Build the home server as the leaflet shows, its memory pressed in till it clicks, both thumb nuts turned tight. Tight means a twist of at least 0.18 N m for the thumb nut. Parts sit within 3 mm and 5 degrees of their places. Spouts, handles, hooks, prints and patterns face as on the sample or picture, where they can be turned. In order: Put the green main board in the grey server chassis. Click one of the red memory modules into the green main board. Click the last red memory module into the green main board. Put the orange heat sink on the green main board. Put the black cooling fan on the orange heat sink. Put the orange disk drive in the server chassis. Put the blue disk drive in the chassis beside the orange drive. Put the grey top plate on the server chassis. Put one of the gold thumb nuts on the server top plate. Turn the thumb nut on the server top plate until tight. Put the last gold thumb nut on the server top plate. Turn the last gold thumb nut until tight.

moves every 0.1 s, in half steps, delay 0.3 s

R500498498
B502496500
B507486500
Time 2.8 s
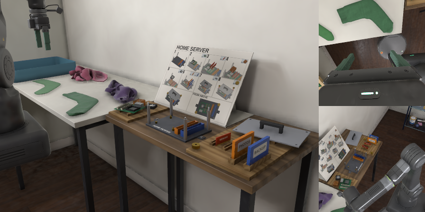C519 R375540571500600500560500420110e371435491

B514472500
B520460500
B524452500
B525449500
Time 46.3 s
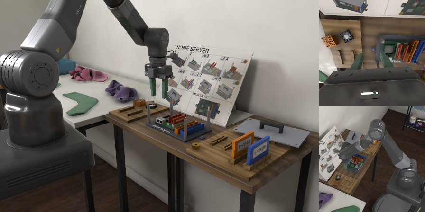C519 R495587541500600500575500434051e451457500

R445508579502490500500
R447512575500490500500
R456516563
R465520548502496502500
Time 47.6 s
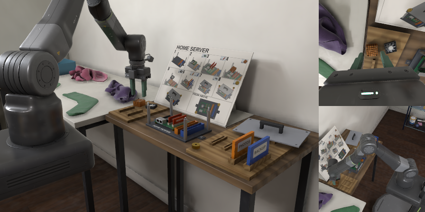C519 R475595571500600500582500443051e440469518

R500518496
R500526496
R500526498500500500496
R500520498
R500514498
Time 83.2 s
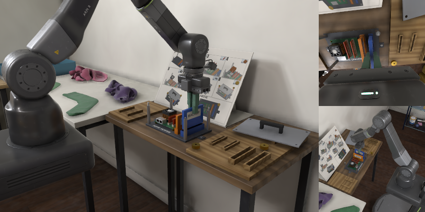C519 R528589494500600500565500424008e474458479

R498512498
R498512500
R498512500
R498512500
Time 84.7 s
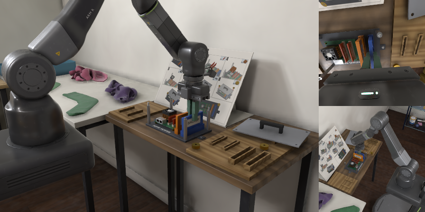C519 R528596494500600500565500424019e477461481

hold
hold
R500476500
R502456496500500500510
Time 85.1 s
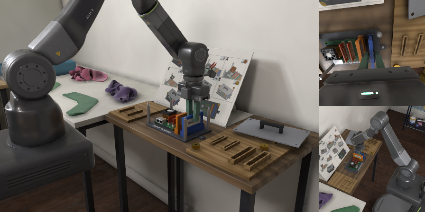C519 R528596494500600500565500424019e477461481

R511444483502502500500
R524444469502508500500
R539442452500516500500
R547442443498524500500
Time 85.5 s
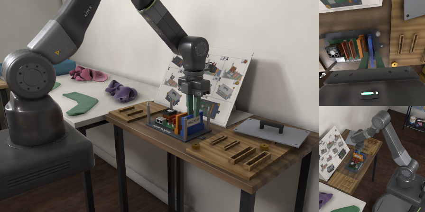C519 R529588492500600500565500424019e474457477

R551446443500530500500
R551452447500534500500
R551454451500536500500
R553456457500536500500
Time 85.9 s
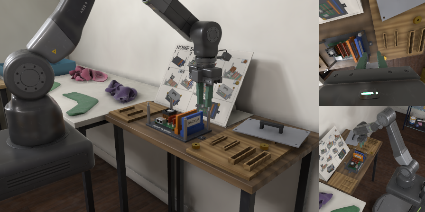C519 R540576481500600500551501414029e474453468

R554456461500536500500
R558456465498536500500
R564456472498534498500
R567460478500534498500
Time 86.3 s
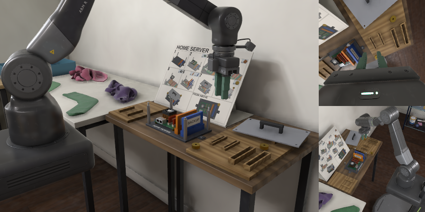C519 R552566472499600501525501403029e477454462

R569466488500536500500
R572472500500536500500
R573486512500536500500
R573500522500536498500
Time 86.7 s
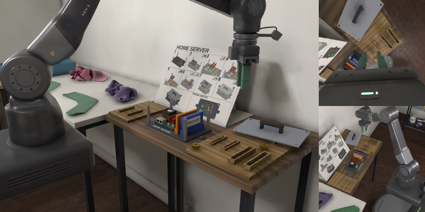C519 R567558467499600500499500400029e484459460

R566518534500534498500
R556534539500534500500
R546550541500536500500
R538560538500536498500
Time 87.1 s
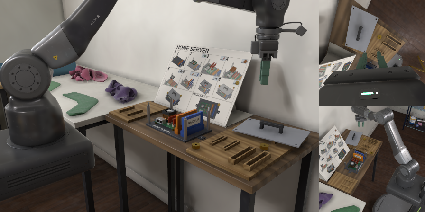C519 R583558471500600500472500404029e495471463

R528572534500534498500
R520584529500530498500
R515586521500522498500
R507580512500514498500
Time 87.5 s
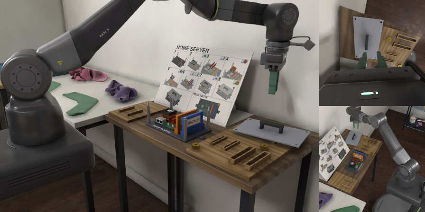C519 R592571480499600500447500415029e504486469

R502560506500508498500
R498542504
R498520502
hold
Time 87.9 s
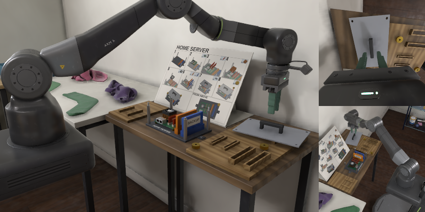C519 R594589483500600500437500422029e508497471

R498498500
hold
hold
R496510502
R496524502502500502500
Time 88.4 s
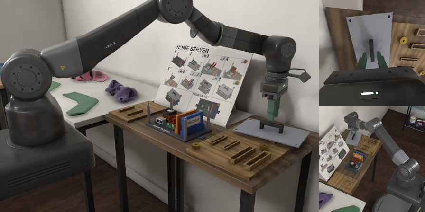C519 R595592483500600500437500422029e509498472

R496532502
R498532500500500500486
R498526502
R498518502
R498508500
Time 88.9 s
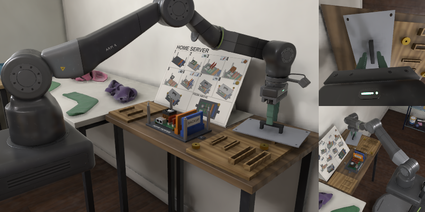C519 R594597483499600501437500422029e510502472

hold
hold
R496498500500500500485
hold
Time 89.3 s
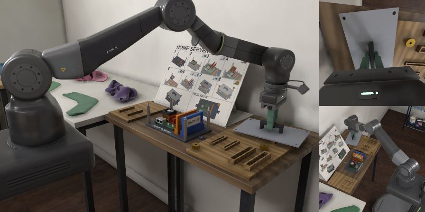C519 R594601483499600501437500422015e511504472

hold
hold
hold
hold
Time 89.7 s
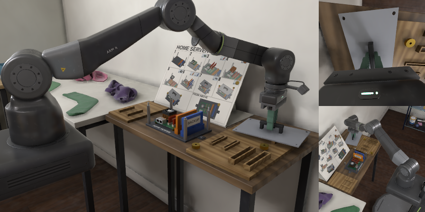C519 R594601483499600501437500422013e511504472

R496496502
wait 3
R496478500
R492458498
R479438491500502498500
R461428486
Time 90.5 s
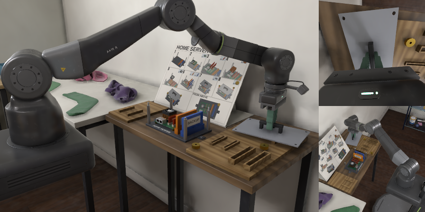C519 R594600483499600501437500422013e510502472

R439428482500504500500
R419438485
R406450494500506500500
R402458504500508500500
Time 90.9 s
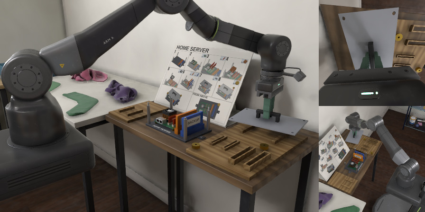C519 R586586481500600501435501424013e503486470

R399468514500506502500
R398472524500506502500
R400476534500506500500
R403480540500506500500
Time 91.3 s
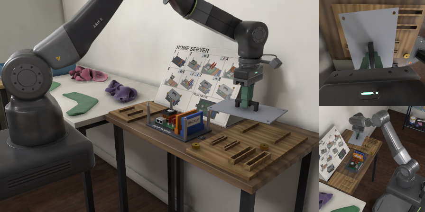C519 R565578481500600501432501427013e489467469

R405484546500506502500
R409486553500508502500
R410486557500508500500
R412488557500506500500
